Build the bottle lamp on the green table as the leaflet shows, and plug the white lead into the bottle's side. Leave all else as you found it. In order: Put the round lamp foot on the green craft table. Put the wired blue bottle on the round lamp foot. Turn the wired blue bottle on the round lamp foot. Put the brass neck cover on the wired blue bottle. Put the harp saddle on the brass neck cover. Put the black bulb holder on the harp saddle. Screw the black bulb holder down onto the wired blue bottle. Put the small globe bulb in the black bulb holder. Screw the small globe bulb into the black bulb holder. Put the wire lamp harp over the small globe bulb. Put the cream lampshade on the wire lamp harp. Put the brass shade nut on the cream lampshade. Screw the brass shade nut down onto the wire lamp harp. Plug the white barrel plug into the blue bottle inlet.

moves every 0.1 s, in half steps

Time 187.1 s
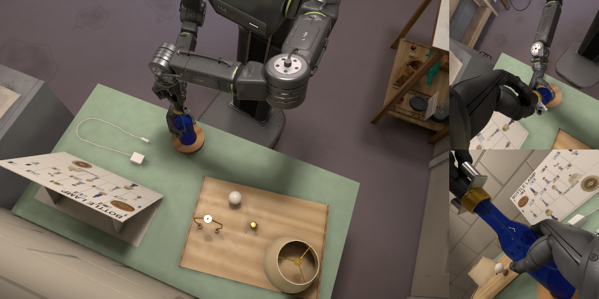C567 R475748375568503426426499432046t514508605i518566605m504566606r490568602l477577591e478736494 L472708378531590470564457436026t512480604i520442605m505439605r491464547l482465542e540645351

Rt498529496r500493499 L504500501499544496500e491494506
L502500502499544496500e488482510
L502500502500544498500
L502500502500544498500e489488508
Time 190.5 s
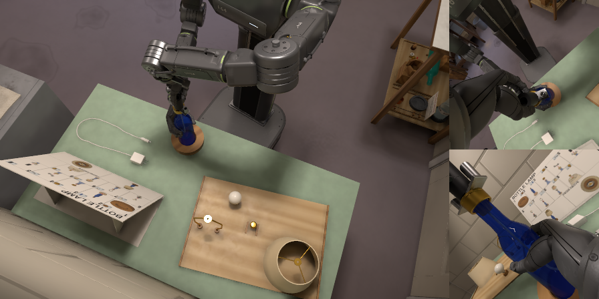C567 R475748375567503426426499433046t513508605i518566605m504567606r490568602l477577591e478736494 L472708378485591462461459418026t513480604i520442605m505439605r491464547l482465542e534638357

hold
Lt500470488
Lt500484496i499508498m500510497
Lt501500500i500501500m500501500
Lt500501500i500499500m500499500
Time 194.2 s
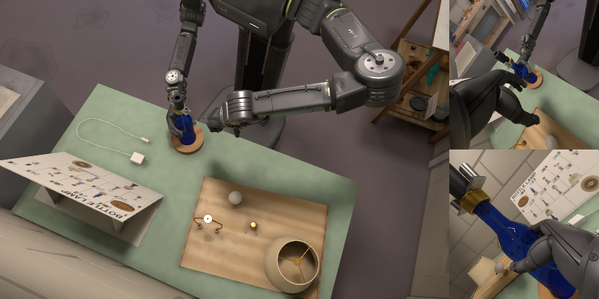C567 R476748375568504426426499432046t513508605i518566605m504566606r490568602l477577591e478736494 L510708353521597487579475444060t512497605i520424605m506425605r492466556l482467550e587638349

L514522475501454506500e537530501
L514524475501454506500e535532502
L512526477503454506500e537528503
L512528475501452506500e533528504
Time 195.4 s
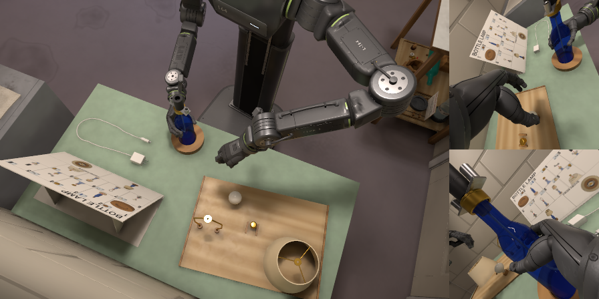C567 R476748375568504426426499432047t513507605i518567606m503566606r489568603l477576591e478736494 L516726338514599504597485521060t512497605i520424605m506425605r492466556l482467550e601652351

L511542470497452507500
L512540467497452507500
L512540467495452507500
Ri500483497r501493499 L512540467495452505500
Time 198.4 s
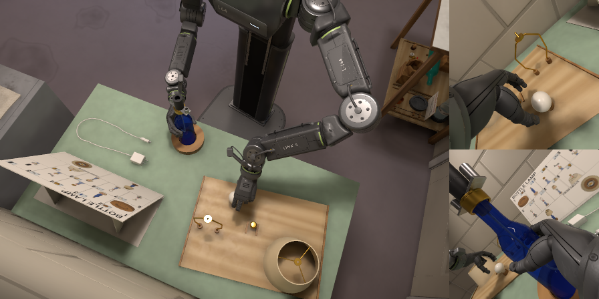C567 R476748375568503426426499432047t513507605i518566606m504566606r490568603l477576591e478736494 L521758316500600500528500596060t512497605i520424605m506425605r492466556l482467550e591674348

L481550509
L491540506
L496524503
hold
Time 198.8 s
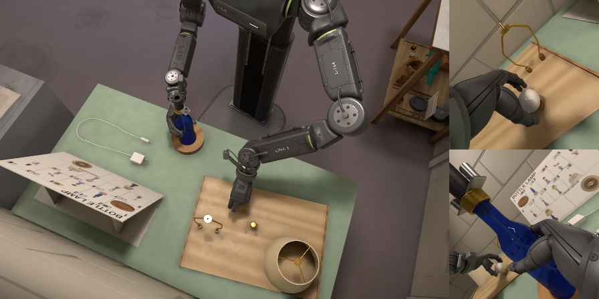C567 R475748375568503426426499432047t513507605i519566606m504566606r490568603l477576591e478736494 L519766317500600500528500596060t512497605i520424605m506425605r492466556l482467550e587678348

hold
L500500502t500498500i500503500m500503500
Lt500496500i500505500m500505500
Lm500505500
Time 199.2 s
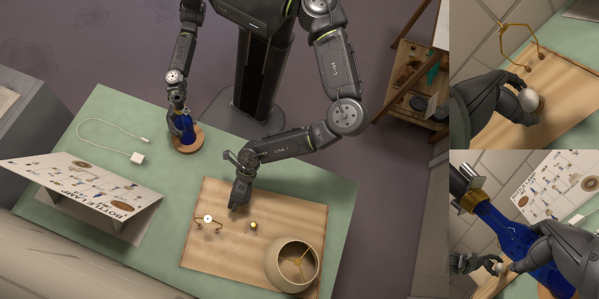C567 R475748375568503426426499432047t513507605i519566606m504566606r490568603l477576591e478736494 L518766317500600500529500596058t512496605i520426605m506426605r492466556l482467550e586678348

Lt500496500i500505500m500505500
Lt500496500i500505500m500505500
Lt500496500i500505500m500505500
Ri499484497l499499500 Lt500496500i500505500m500505500
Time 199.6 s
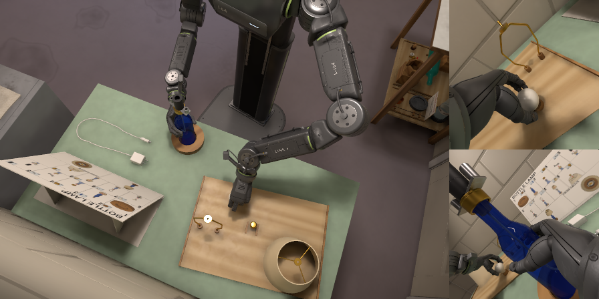C567 R475748375568503426426499432047t513507605i519566606m504566606r490568603l477576591e478736494 L519767317500600500528500596045t513491605i520433605m505433605r492466556l482467550e586678348

Lt500496500i500505500m500505500
Lt500496500i500505500m500505500
Lt500501500i499500500m500505500
Lt500496499i499502499m500502499
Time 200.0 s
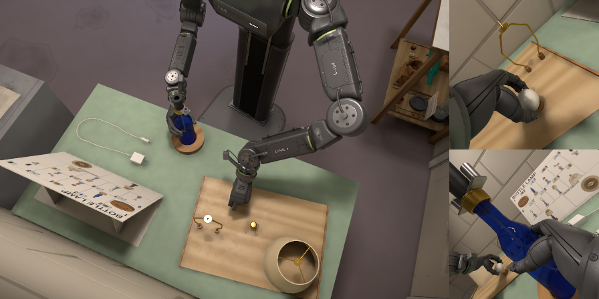C567 R475748375568503426426499432047t513507605i518566606m504566606r490568603l477576591e478736494 L519766317500600500528500596040t513490605i520437606m505437606r492466556l482467550e586678348

Lt501488498i499505499m500504498r500500498l500500498
Lt501482497i500508499m500506498l501500498
Lt501487499i500506500m500505499r500500497
Lt500487498i499508499m500507498l501500498
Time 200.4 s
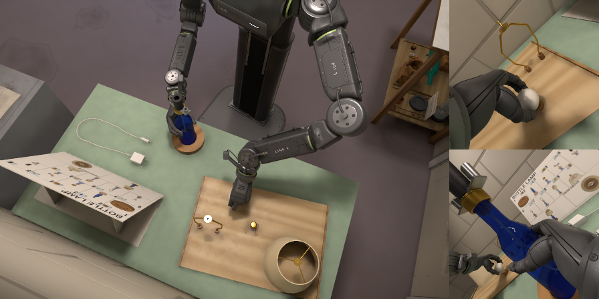C567 R476748375568503426426499432047t513507605i518566606m504566606r490568603l477576591e478736494 L519767317500600500528500596038t513487604i520437605m506437605r492466554l483467548e586678348

Lr500500498
Lr500500498l500500498
hold
Lm499507499r500500498l500500498
hold
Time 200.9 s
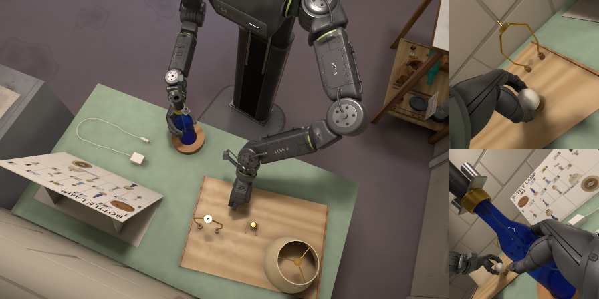C567 R476748375568503426426499432047t513507605i518566606m504566606r490568603l477576591e478736494 L519767317500600500528500596038t512488604i520437605m506438605r492466551l482467546e586678348

Lt501487499r500500498l500499498
L498488502
L498470502
L501448506t501487498r500499499l500499499
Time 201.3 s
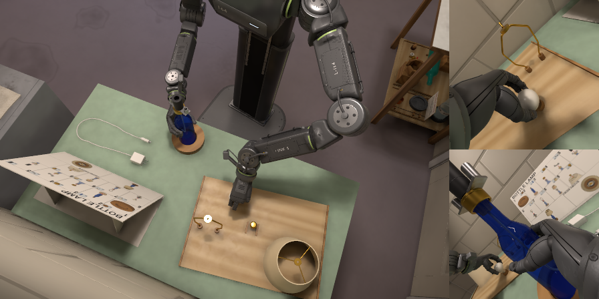C567 R476748375568503426426499432047t514507605i518566606m504566606r490568603l477576591e478736494 L518765317500600500528500596038t512488605i520437605m505438605r492466549l482466544e587677348

L504426513
L509406525500502500500e539454503
L511386537500506498500t501485498r500499499l500499499e548442506
Rt498530496r501492498 L515374546500508498500t501483497i500508498e553440511
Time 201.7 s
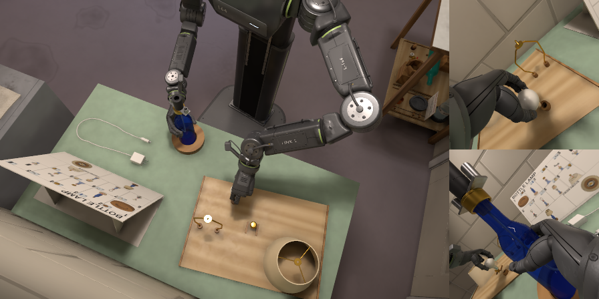C567 R476748375568503426426499432047t514507605i518566605m504566606r490568603l477576591e478736494 L519753319500600500529500596038t512488605i520437605m505438605r492465548l482465543e593670348

L517368550502508500500t502482496i499509498m500508497e558440516
L518366552502508500500t502481496m500509497r499499499
L518366552502508500500i499510498
L518364552500508498500
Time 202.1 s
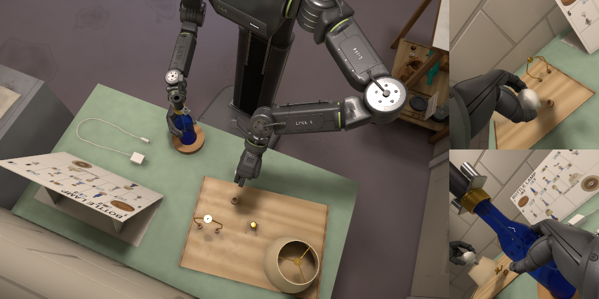C567 R476748375568503426426499432047t513507605i518566605m504566606r490568602l477576591e478736494 L522732327500600500533500594037t513487604i520437605m505438605r492464547l482465542e603661351

L518364552500508498500
L516364552500508498500
L516364552502508500500e535450524
L516364552502508500500e531438525
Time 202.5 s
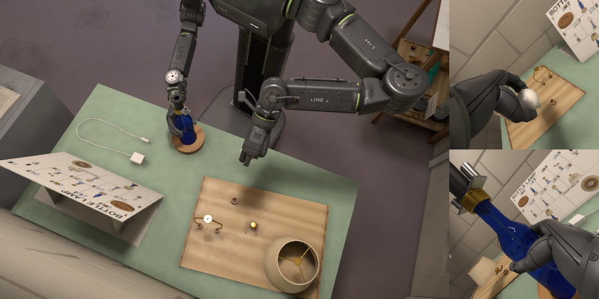C567 R476748375568503426426499432047t513507605i518566605m504566606r490568602l477576591e478736494 L525707336500600499538501593037t513487604i520437605m505438605r491464547l482465542e610655355

L518364552502508500500e525430528
L512366557500510498500e520422529
L508368564500510498500e512412532
L494378576500510498500e496400531
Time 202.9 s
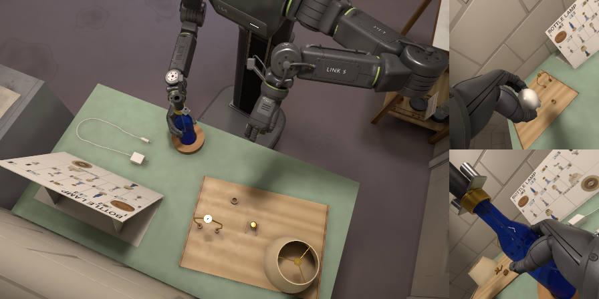C567 R476748375568503426426499432047t513507605i518566605m504566606r490568602l477576591e478736494 L528687343500600499542501591037t513487604i520437605m505438605r491464547l482465542e614642360

L476392590502510498500e477384533
L456414604502508500500e453374531
L439440613502508500500t500481497e428372531
Rt498529496r500493499l500499500 L426464617502506500500e407370537
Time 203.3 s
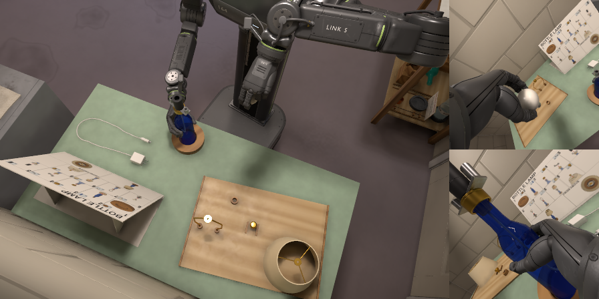C567 R476748375568503426426499432047t513507605i518566605m504566606r490568602l477576591e478736494 L522669360500600499547501588037t513487604i520437605m505438605r491464547l482465542e608623365

L416484617502508500500e387378541
L404500609502508500500e368394536
L393516595502508500500e353418529
L383530570502508502500e345446518
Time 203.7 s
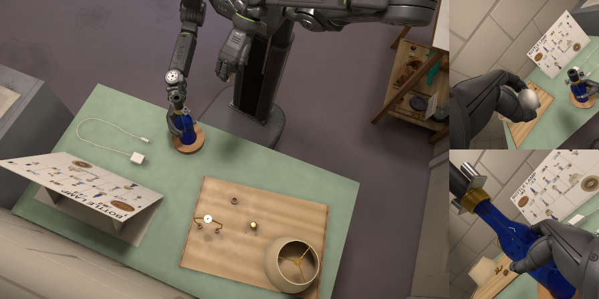C567 R475748375568503426426499432046t513507605i518566605m504566606r490568602l477576591e478736494 L507668377501600499551500586037t512488604i520438605m505438605r491464547l482465542e587604371

L373546541502510502500e343474508
L372556513502510502500
L372566491500508502500
L382568479500508502500
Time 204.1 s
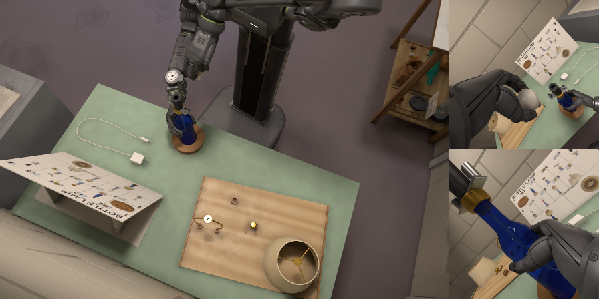C567 R475748375568503426426499432046t513507605i518566605m504566606r490568602l477576591e478736494 L487676381501600500555499584037t512488604i520438605m505438605r491464547l482465542e562602371

L398568478e396550476
L426562483500506502500
L457556489
L481542495
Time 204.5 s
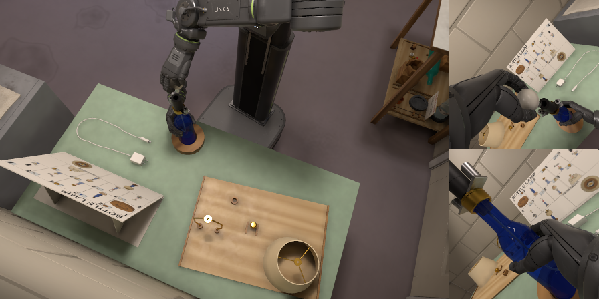C567 R475748375568503426426499432046t513507605i518566605m504566606r490568602l477576591e478736494 L473687378502600500558499582037t512488604i520438605m505438605r491464547l482465542e548609368

L494526499
hold
hold
hold
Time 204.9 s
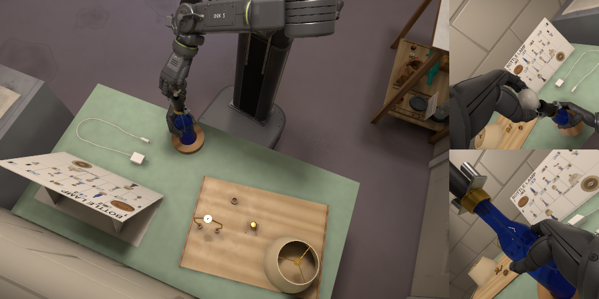C567 R475748375568503426426499432046t513507605i518566605m504566606r490568602l477576591e478736494 L472690378501600500558499581037t512488604i520438605m505438605r491464547l482465542e546611367

Rt497529496 Lt502481496
hold
hold
L502500502
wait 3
L500500500
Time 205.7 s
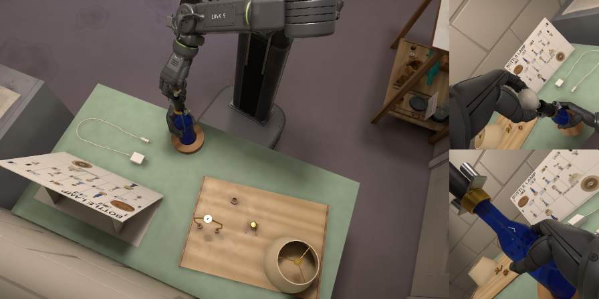C567 R475748375568503426426499432046t513507605i518566605m504566606r490568602l477576591e478736494 L472691378501600500558499581037t512487604i520438605m505438605r491464547l482465542e546611367

L498504500498500498500
L498508498497500496500
L498510498497500496500
L498510498497500496500
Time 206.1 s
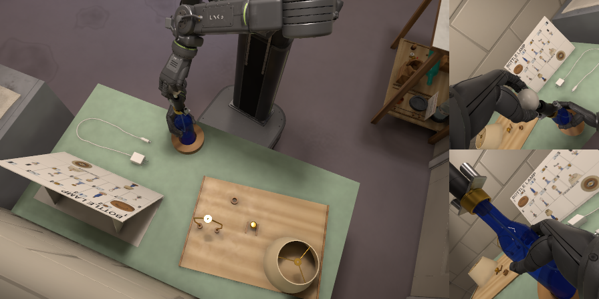C567 R475748375568503426426499432046t513507605i518566605m504566606r490568602l477576591e478736494 L472692377502600499558499581037t512487604i520438605m505438605r491464547l482465542e545612367

L498510500
L500510502
L500510502
L502512502
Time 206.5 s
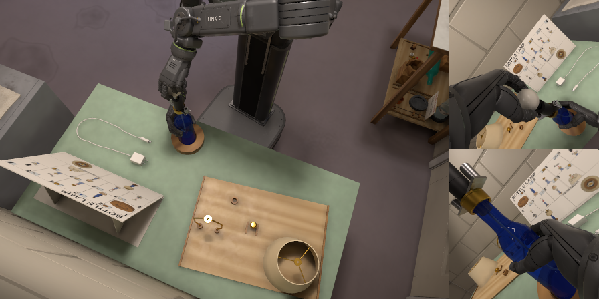C567 R475748375568503426426499432046t513507605i518566605m504566606r490568602l477576591e478736494 L471693377503600498558500581037t512487604i520438605m505438605r491464547l482465542e543612367

L502512502
L502512502e496518487
L502510500e496524480
L500508500e497522482
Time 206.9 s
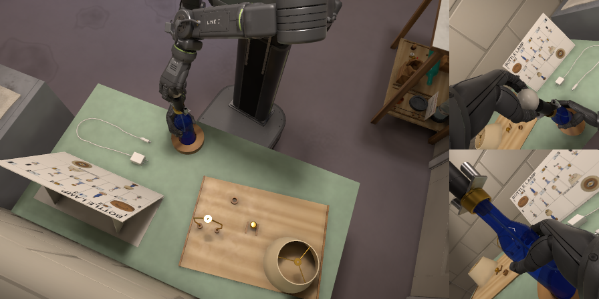C567 R475748375568503426426499432046t513508605i518566605m503566606r490568602l477576591e478736494 L472695377503600498558499581037t512487604i520438605m505438605r491464547l482465542e543614366

hold
L500498502e499496504
hold
hold
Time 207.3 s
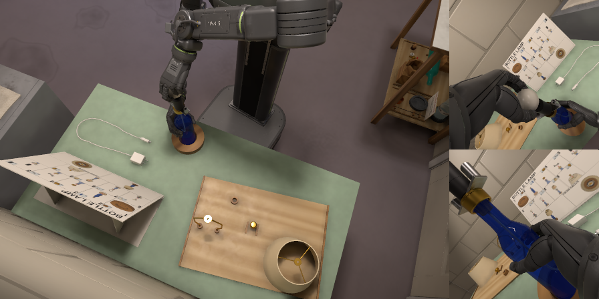C567 R475748375568503426426499432046t513508605i518566605m503566606r490568602l477576591e478736494 L472695377503600499558499581037t512488604i520438605m505438605r491464547l482465542e543615365

hold
hold
hold
L500500502500530500500
L500500502502564500500
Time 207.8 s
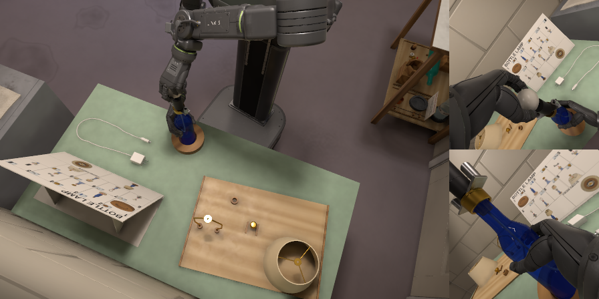C567 R475748375568503426426499432046t513508605i518566605m503566606r490568602l477576591e478736494 L471695377503600499559499581037t512488604i520438605m505438605r491464547l482465542e543615365

L502500500504598499500e573526454
L502500500504618499500
L502500500504626501500
L500500502504626501500
